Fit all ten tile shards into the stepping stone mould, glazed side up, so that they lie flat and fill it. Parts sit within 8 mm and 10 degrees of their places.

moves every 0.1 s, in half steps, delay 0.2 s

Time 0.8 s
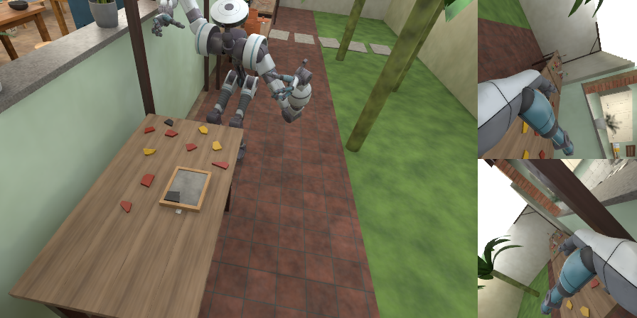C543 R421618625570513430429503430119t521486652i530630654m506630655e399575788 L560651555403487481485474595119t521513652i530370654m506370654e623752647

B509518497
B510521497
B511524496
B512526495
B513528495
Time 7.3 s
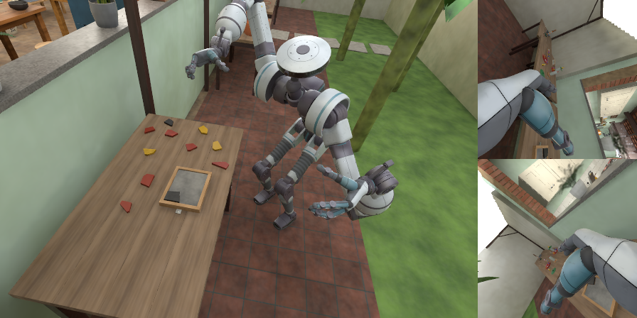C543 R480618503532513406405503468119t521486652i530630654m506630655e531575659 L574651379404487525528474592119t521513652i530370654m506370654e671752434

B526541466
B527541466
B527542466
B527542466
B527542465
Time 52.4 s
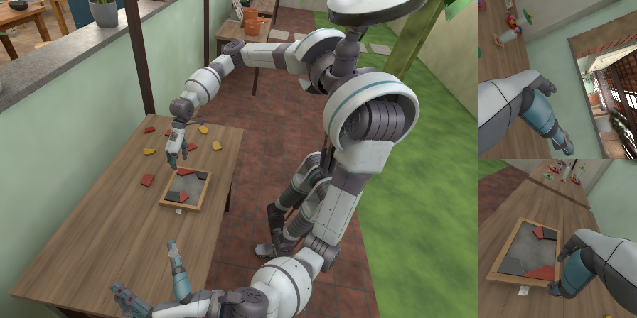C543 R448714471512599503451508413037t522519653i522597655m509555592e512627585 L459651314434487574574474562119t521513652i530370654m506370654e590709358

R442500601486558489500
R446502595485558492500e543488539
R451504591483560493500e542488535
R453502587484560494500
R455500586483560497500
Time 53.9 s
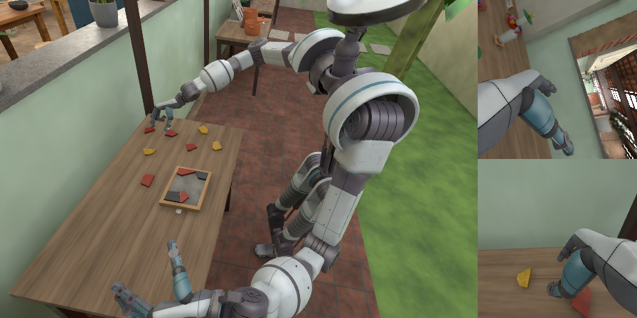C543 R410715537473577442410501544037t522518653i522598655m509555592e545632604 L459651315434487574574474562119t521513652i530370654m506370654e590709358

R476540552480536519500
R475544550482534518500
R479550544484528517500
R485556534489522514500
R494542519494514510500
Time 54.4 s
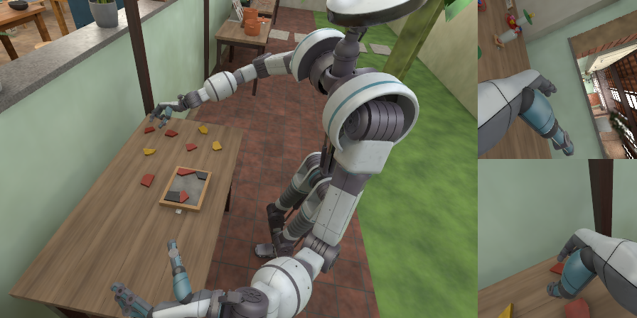C543 R402722551446560442427500568037t522518653i522598655m509555592e553653598 L459651315434487574574474562119t521513652i530370654m506370654e590709358

R496518506
hold
R501502497
hold
hold
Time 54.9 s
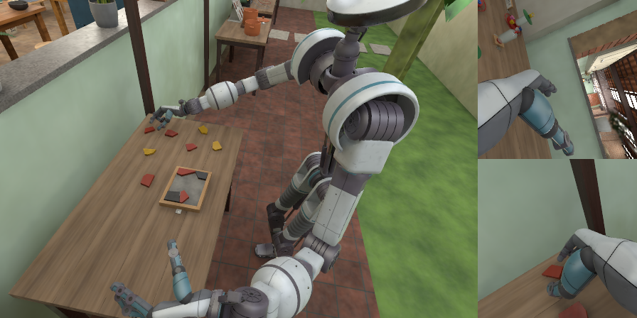C543 R400727554440556443431499572037t522518653i522598655m509555592e557662593 L459651315434487574574474562119t521513652i530370654m506370654e590709358

hold
R501502497
hold
hold
hold
R484502499502500499500t500504500i500497500
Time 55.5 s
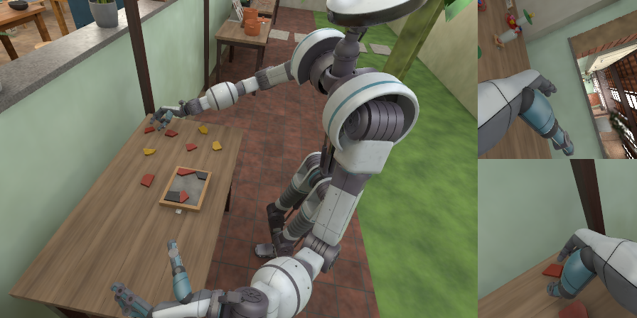C543 R401728553440556443431499573037t522518653i522598655m509555592e557663593 L459651315434487574574474562119t521513652i530370654m506370654e590709358

R469504495t500506500i500495500
R456512492501500497500i500495500
R459524493503500496500t500504500i501495500
R472528498503500496500t500503500i501494500
R490528498t500503500i501494500
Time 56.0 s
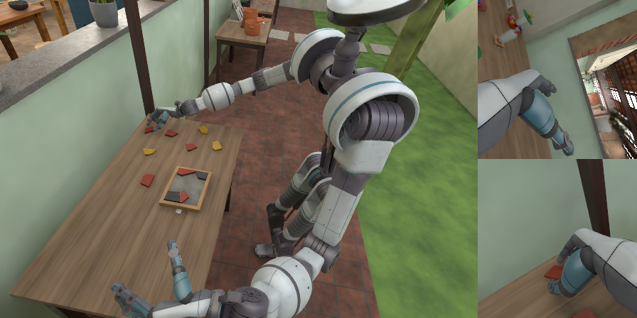C543 R393730552441558444431499572029t522524653i522592655m509555592e549664589 L459651315434487574574474562119t521513652i530370654m506370654e590709358

R499516503500500500500t500503500i500495500
R503508501498500501500t500503500i500495500
R503504501497500504500t499503500i500495500
R500504500497500504500t499504500i500494500
Rt499500500i500500499
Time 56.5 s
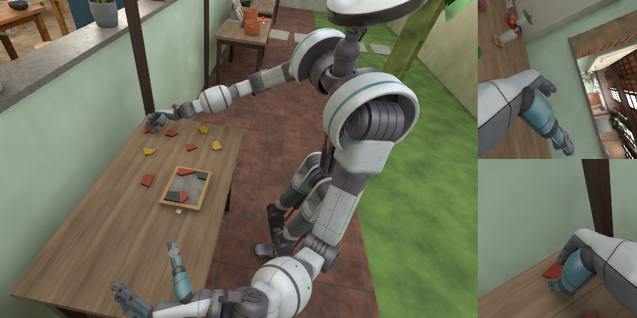C543 R392734552441557443431500572021t522528653i523585655m509555592e548666587 L459651315434487574574474562119t521513652i530370654m506370654e590709358

Rt499502500i500496499
Rt499506499i501493498m500500497
Rt499509498i501490498m500499496
R500500500i501492498
R500486500m500500496e500488509
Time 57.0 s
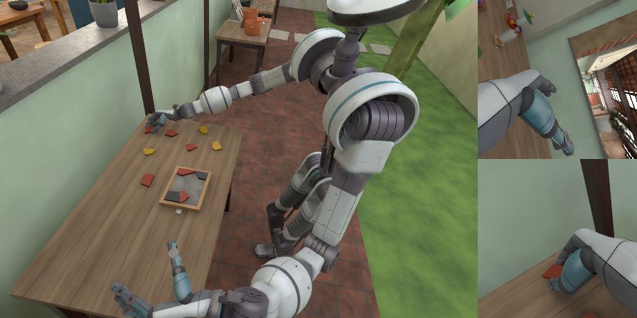C543 R392734552440556443431500572019t523528653i523582654m509554590e548667586 L459651315434487574574474562119t521513652i530370654m506370654e590709358

R502468495i501493499m500500496e503480516
R516452472500504500500t501507499m500500496e516484519
R533452444498508501500t502504499i501495499m500500496e529498515
R551466417497512499500t502505500i501494499m500500496e538520501
R558478401497514499500e540540485
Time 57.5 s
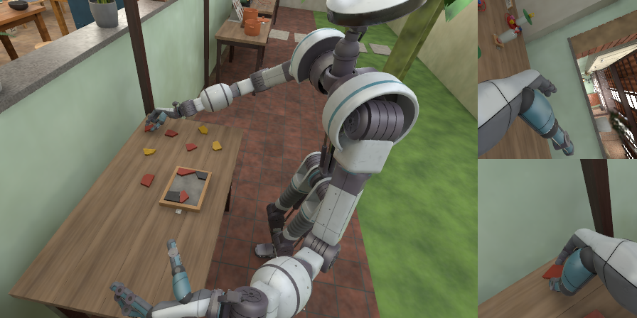C543 R395726547439556445433500574019t521529653i523583655m509554584e551665590 L459651315434487574574474562119t521513652i530370654m506370654e590709358

R563490392499514498500t501507499i501493498m500501497e537552471
R563492392499516498500t501508498i501492498e533556462
R562490390497518499500m500501498e527560454
R564492389497520499500e522564445
R566494388496520497500e520568435
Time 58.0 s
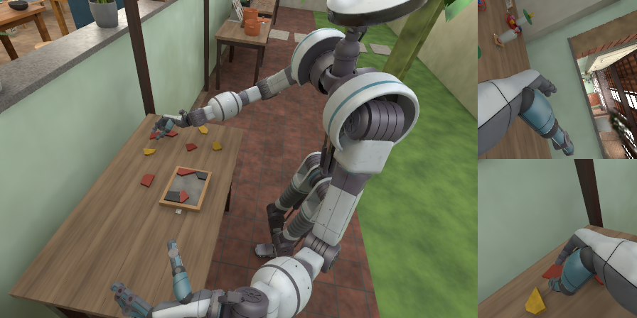C543 R411722521432556453444502583019t522529653i523582655m509555580e560677583 L459651315434487574574474562119t521513652i530370654m506370654e590709358

R564488389497520499500e517568425
R564492389497520499500e514570415
R564494389497522499500e512570405
R563494387496522497500e512568396
R563492387496522500500e510562388
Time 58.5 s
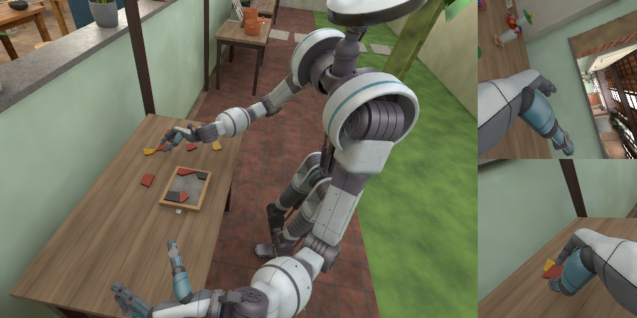C543 R428720494425556465461505592019t522529653i523582655m509555579e565694564 L459651315434487574574474562119t521513652i530370654m506370654e590709358

R563496387496522500500e510558384
R563500387497522499500e510552379
R562500385497522499500e510546378
R564500385497520499500e511538377
R565504386497520499500e514532378
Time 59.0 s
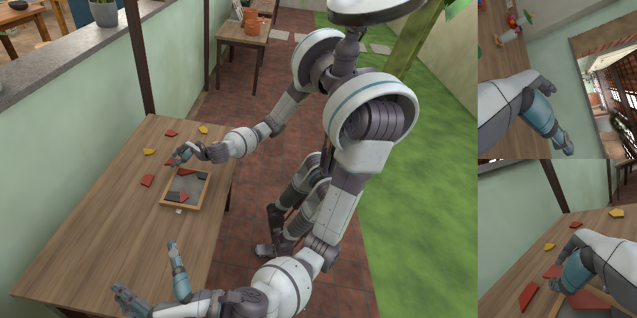C543 R444718467420555478479509597019t522529653i523582655m509555579e568708535 L459651315434487574574474562119t521513652i530370654m506370654e590709358

R563502387497518499500e515526379
R563502387497518499500e516518381
R564504389497516499500e518512385
R561504393497516499500t502508499e518506391
R557510401497512499500e533504393
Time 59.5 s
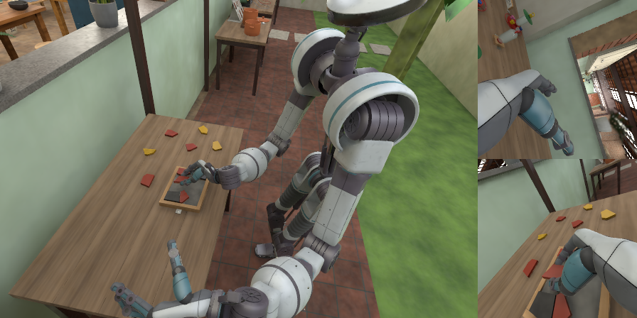C543 R460718439417555490496511599019t522529653i523582655m509555579e572714505 L459651315434487574574474562119t521513652i530370654m506370654e590709358

R545516423498508501500
R531522449500506500500t501505500i500495500m500500501e510498457
R515516477t501504500i500496500m500500503e492498488
Rm500499504
R498502501t501505499i501494498m500499504
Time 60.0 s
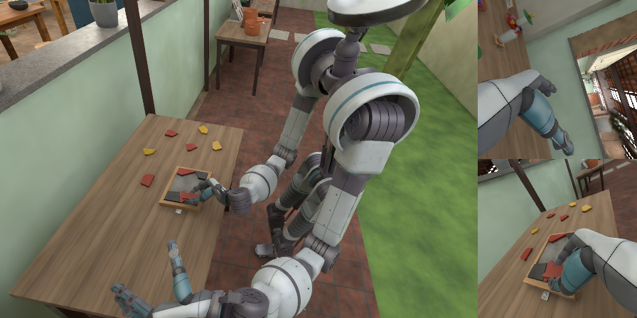C543 R471722422417555496504512599020t523529653i523583655m509555580e576714488 L459651314434487574574474562119t521513652i530370654m506370654e590709358

Rt501504499i501495498
Rm500500502
Ri500496499
R498502501
R496504502498500501500
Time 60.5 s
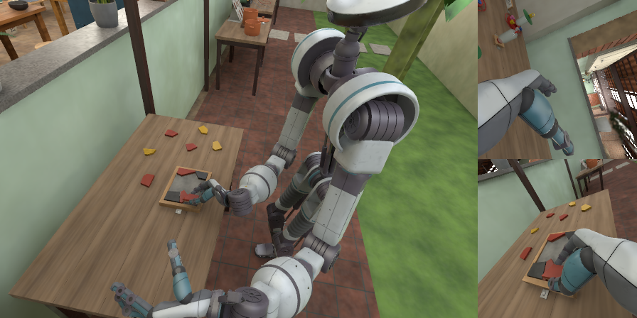C543 R471722422417555496504512599019t523529653i523583655m509554585e576714488 L459651315434487574574474562119t521513652i530370654m506370654e590709358

R496506502
R498510501
R500516500
R501518502
R501518502
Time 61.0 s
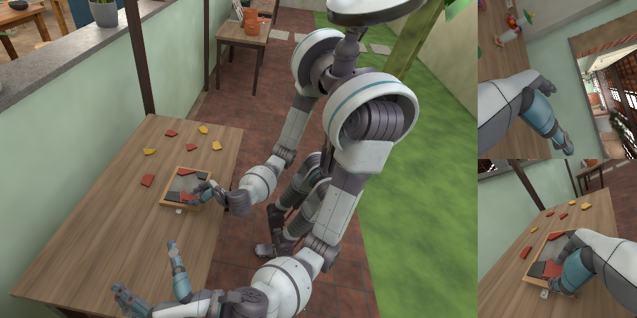C543 R470724423417555496503513599019t523529653i523583655m509554585e577714488 L459651315434487574574474562119t521513652i530370654m506370654e590709358

R500516500
R500512500
hold
hold
hold
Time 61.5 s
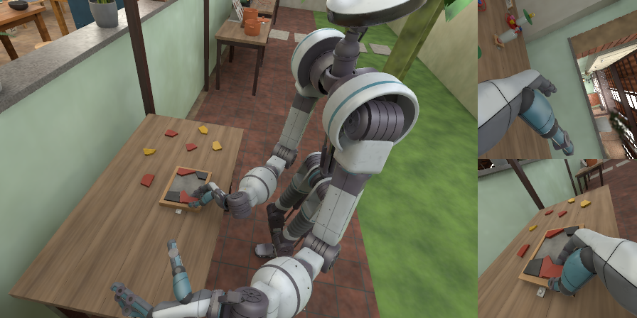C543 R470728423417555496503513599019t523529653i523583655m509554585e577714488 L459651315434487574574474562119t521513652i530370654m506370654e590709358

hold
hold
R501500502
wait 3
R499500498499500498500t500502500i500498500
R497500499498500496500t501500500i500500501
R497498499499500498500t500499500i500501500
R500498500501500502500
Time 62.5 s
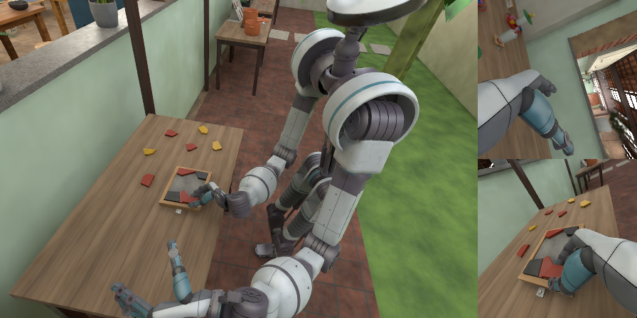C543 R470727423417556495504514599020t523528653i523583655m509554585e577714488 L459651315434487574574474562119t521513652i530370654m506370654e590709358

R500490500t500499500i500502499
R500482500
R499470498t499498500i499505500m500500503e490498498
R500466500t499499500m500500506e488498499
R500474500m500500506e492498497
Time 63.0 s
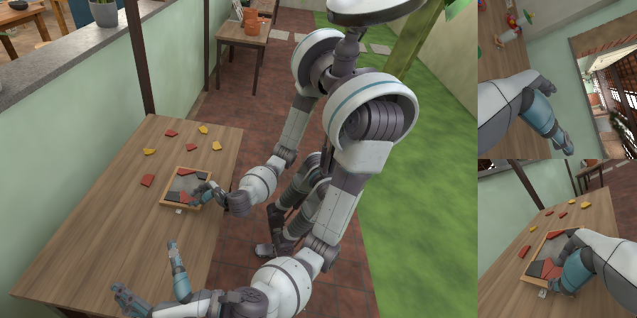C543 R470724423417555496503513599023t523527653i523586654m509554585e577714488 L459651315434487574574474562119t521513652i530370654m506370654e590709358

Rt499500500m500500503e497498499
Rm500500503
hold
R498498501t500499500i500502500
R490478512t500495500i500505500
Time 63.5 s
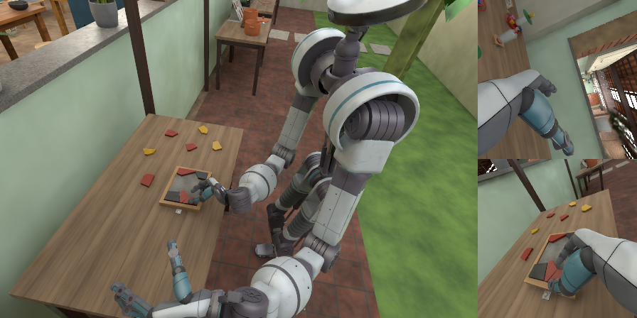C543 R470721423417555496504513599025t522526653i522589655m509554592e576714488 L459651315434487574574474562119t521513652i530370654m506370654e590709358

R477460527500502500500t499492500i499508500
R453468554502502499500t500490500i500510500e496500506
R432486580504502500500i500508500e496502520
R423500593504502500500e481502538
R418498597504504500500t500498500e464498551
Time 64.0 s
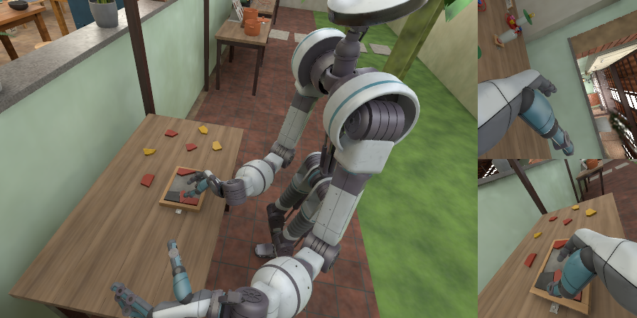C543 R461715433417556497505512599040t521516653i522600655m509554593e574714490 L459651315434487574574474562119t521513652i530370654m506370654e590709358

R418500597504504500500e458494551
R418500597506504499500e458492551
R420504596506502499500e457490554
R419500595506502499500e446484564
R420500596506504499500e446482564
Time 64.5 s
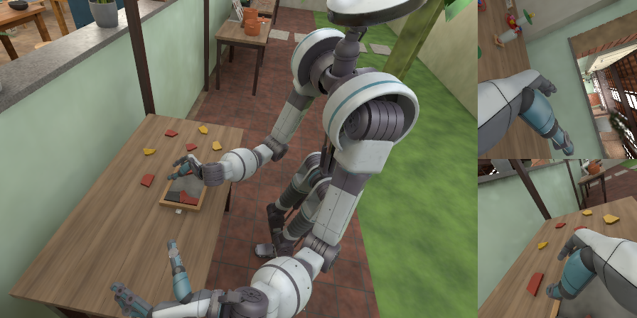C543 R440715458418556502507507599043t521514653i522602655m509554593e564712503 L459651315434487574574474562119t521513652i530370654m506370654e590709358

R420500596506504499500e451482555
R422504596e458482547
R421504594504502500500e461480543
R426522589504502500500e474486524
R435544581504502500500
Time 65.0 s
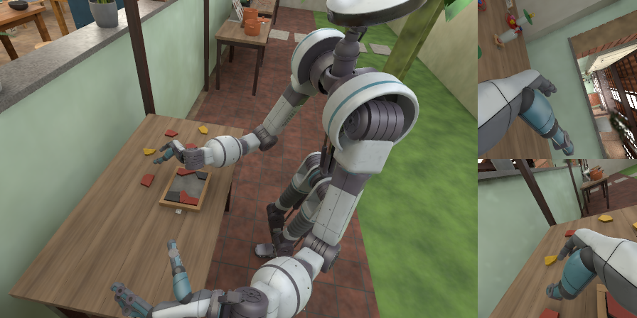C543 R419716483418557507510502599043t521514653i522602655m509554593e551707517 L459651315434487574574474562119t521513652i530370654m506370654e590709358

R454556556
R471550536
R488532517502500499500
hold
R501500497
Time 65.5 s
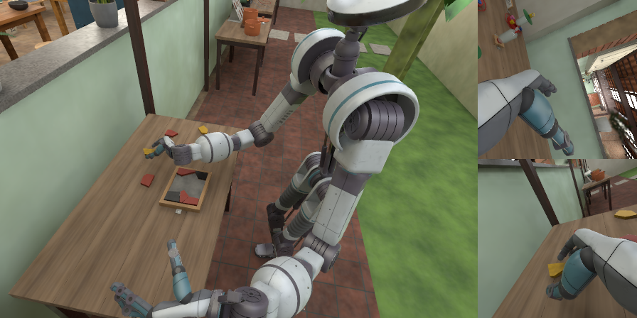C543 R408727497418557509511500599043t521514653i522602655m509554593e548706519 L459651315434487574574474562119t521513652i530370654m506370654e590709358

hold
hold
hold
R487500511t500504500i500497500
R476502523499500498500t500506500i500495500
R468510531498502496500
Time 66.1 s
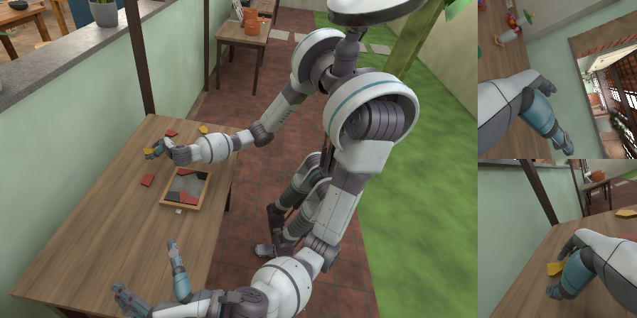C543 R408727496418557509511500599043t521514653i522602655m509554593e548706519 L459651315434487574574474562119t521513652i530370654m506370654e590709358

R470522530t500504500i500495500
R478528519498500496500t500504500i500495500e485494505
R491528509i500495500e491496504
R501518502500500500500t500503500i500495500
R502506499500500504500t500504500i500495500
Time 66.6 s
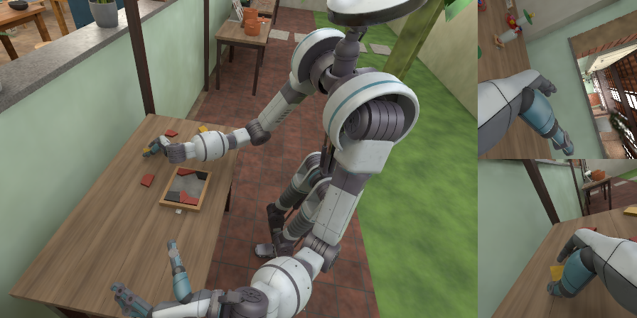C543 R401732503420559509511500599032t521522653i522594655m509554593e544704520 L459651315434487574574474562119t521513652i530370654m506370654e590709358

R502504499500500504500t500504500i501495500
R500502500502500504500t500504500i501495500
R500502500t500504500i500499500
R500502500501500502500t499500500i500499500
Rt499503499i500496499m500500499
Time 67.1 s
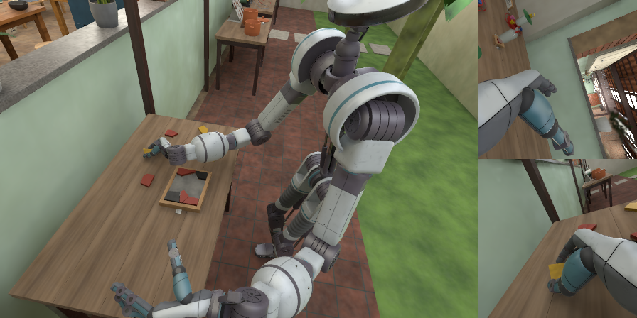C543 R401733503418557509511500599025t522526654i523588655m509554593e545704520 L459651315434487574574474562119t521513652i530370654m506370654e590709358

Rt500507499i501492499m500500496
R500498500t500509498i501491498
R500482500m500500496
R505464496500496500500i501493499m500500496
R522448476500480500500t500504500i501496500m500500496
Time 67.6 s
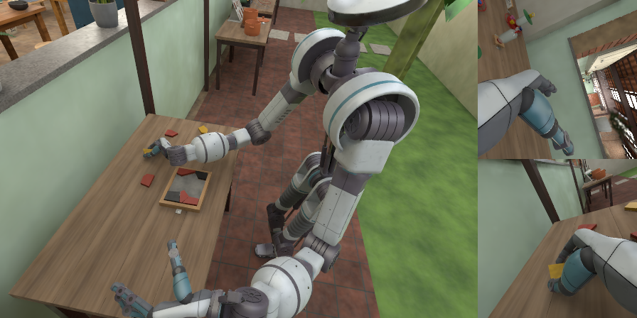C543 R401733503418556509511500599023t522527653i523586655m509554589e545704520 L459651315434487574574474562119t521513652i530370654m506370654e590709358

R548450457502462499500t500505499i501495499m500500496e551504569
R565460442505446502500i501494499m500500496e567500597
R572474434505436502500t500507499i500493499e570490613
R573484431505432502500t500508499m500501497e564476618
R568484434504430503500m500501497e549462620
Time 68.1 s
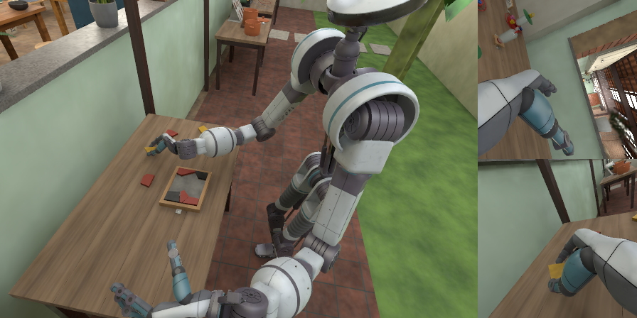C543 R411722492419557487483497598023t522527653i523586655m509554583e557704538 L459651315434487574574474561119t521513652i530370654m506370654e590709358

R564486436504430503500e534450621
R566490435504430503500t501507499i501492498e519440617
R565490433502430504500e504432609
R566494430502430504500e492428597
R572502428502432504500e484432581
